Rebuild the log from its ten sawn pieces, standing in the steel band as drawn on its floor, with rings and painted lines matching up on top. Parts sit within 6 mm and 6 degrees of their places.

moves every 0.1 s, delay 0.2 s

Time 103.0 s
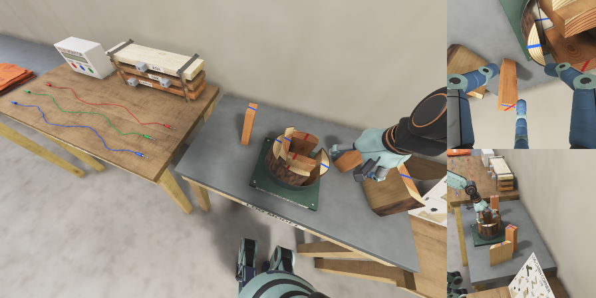C556 R594598309519593532470474592076t500454647i540523646m460523647e546505218

R528500495497483493500
R528500495495483494500
R528500495494483495500
R528500496493483496500
R527500496492484497500
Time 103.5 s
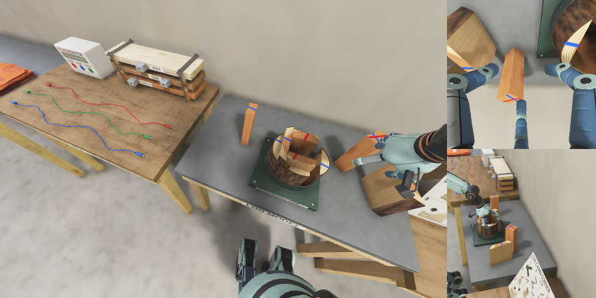C556 R609598306520592534440484578076t500454647i540523646m460523647e545505224

R526500496491484498500
R526500496490484499500
R526500496490484500500
R525500496490484501500
R524500496490485501500
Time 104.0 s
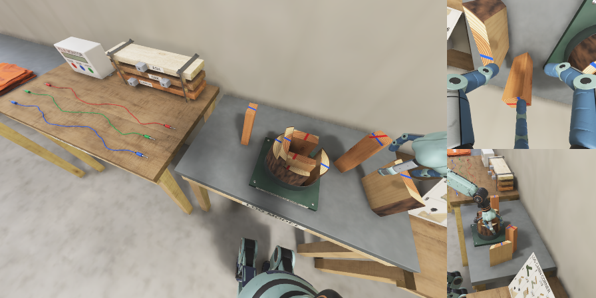C556 R622598304514596525420496560076t500454647i540523646m460523647e553506234

R524500497490485502500
R524500497490485503500
R523502497490486504500
R519513498492488503500
R515524498494490503500
